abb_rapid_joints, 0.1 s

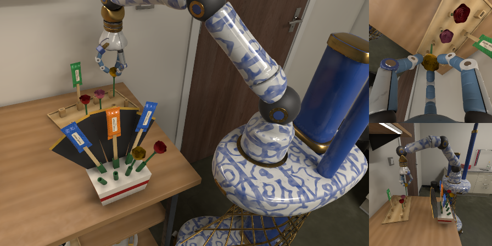R joints 44 42 -20 69 13 70 9, 374 -474 218, 0 -3 -100, 28 -96 2, 31, tips 0 -24 145, 20 11 145, -20 12 145. Torso joints 576. Base. Camera 663 442 762, -44 -65 -62, -87 47 12
MoveAbsJ [44.4,42.3,-20.4,69.2,13.5,69.6,9.3], vmax, fine, tool0;
g_MoveTo 30.9;
Set_thumb [0.0,-24.4,145.4];
Set_index [20.0,11.3,145.1];
Set_middle [-19.9,11.6,145.1];
Set_torso [576.0];
Set_base [0.0,0.0,0.0];

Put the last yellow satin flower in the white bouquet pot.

MoveAbsJ [38.6,34.9,-21.9,76.4,11.0,69.6,14.0], vmax, fine, tool0;
g_MoveTo 16.0;
Set_thumb [0.0,-18.2,142.7];
Set_index [12.1,7.0,141.7];
Set_middle [-12.3,7.1,141.7];
Set_base [0.2,0.1,0.0];
